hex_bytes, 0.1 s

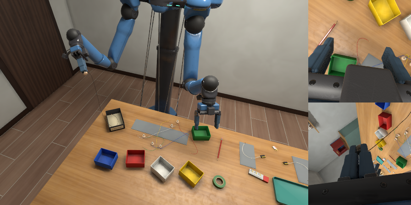R -355 513 771, 36 48 -80, 11 83 55, 7. L 290 687 550, 4 89 -45, -100 1 -8, 94. Camera 909, 2 69 72, 100 -3 0

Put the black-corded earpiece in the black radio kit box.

7988AE7F27D6805897F33800801800800800800000
